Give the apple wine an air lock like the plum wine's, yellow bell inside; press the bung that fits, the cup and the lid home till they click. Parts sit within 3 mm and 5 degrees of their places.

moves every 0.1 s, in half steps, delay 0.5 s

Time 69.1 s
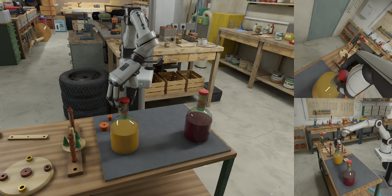C527 R477607447500600500418500443030t521539676i535590678m508591677r486558585l470557576e481527571

R488490498508500485500t505540485i495476491m499480491r499502498l500501499
R490490491517500491500r500502499
R498488488520500501500t504542484i496477492m499482492r500502499
R505488491516500510500
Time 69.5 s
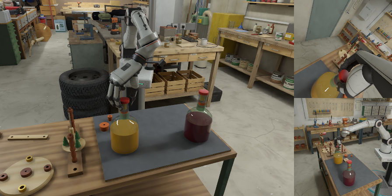C527 R477607447500600498418499443030t522540676i535590678m509591678r486558581l469559573e481526572

R511488494509498517500
R512490502499498518500
R512490508489498516500
R506488513481498509500
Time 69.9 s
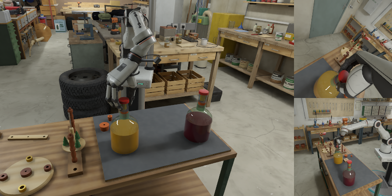C527 R476607446504600508418508443030t521538677i534589678m509590677r486560580l469560572e480531566

R500488514480498499500
R494488511482500491500
R489488508489500482500t505539485i495475491m500480491
R486486502499500480500
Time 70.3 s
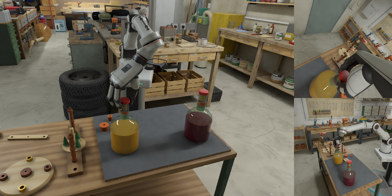C527 R478606446491599506418496443029t521540676i535590678m508591678r486561579l469560572e484533565

R485486496511500482500
R490488491517500491500
R498488488518498501500
R507488491516498510500
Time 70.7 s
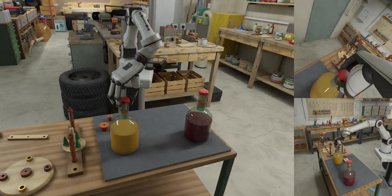C527 R477606447498600497418496443029t521540676i535590679m508591678r486561579l469560572e481525572

R512488496509500515500
R512488502499500516500
R510488509490498514500
R506488511485498507500
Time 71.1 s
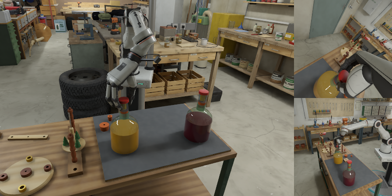C527 R476606446504600507418507443030t521539676i534589678m509590677r486561579l469560572e480531566

R500486512482498499500
R494486511487500492500
R489486508493500485500
R488486502499500484500
